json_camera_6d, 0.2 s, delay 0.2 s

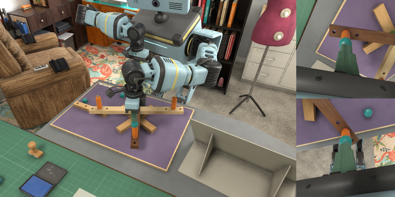R -57 -147 1159, -2 79 62, -91 -27 32, 0. L -55 77 877, -1 78 62, 8 -62 78, 0. Base. Camera 798, 1 -78 -62
{"right": {"position": [-0.057, -0.147, 1.159], "rotation": [-0.419, 0.557, -0.717, -0.908, -0.270, 0.321], "gripper": 0.000}, "left": {"position": [-0.055, 0.077, 0.877], "rotation": [-0.997, -0.060, 0.052, 0.078, -0.620, 0.780], "gripper": 0.000}, "base": [0.000, 0.000, 0.000]}

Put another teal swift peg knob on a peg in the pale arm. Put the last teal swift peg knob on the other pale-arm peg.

{"right": {"position": [-0.075, -0.155, 1.150], "rotation": [-0.420, 0.557, -0.716, -0.908, -0.270, 0.321], "gripper": 0.040}, "left": {"position": [-0.058, 0.053, 0.876], "rotation": [-0.994, -0.081, 0.079, 0.113, -0.618, 0.778], "gripper": 0.040}, "base": [0.000, 0.000, 0.000]}
